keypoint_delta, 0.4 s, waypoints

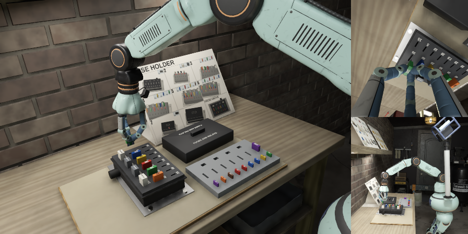R -170 429 750, -10 99 -3, 54 3 -84, 3, tips 0 -13 145, 6 6 144, -4 6 145. Base. Camera 555, -3 44 90, 100 6 0

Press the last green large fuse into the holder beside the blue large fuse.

R501521503486499517514499472t500527482i472481473m528480471 B500500500
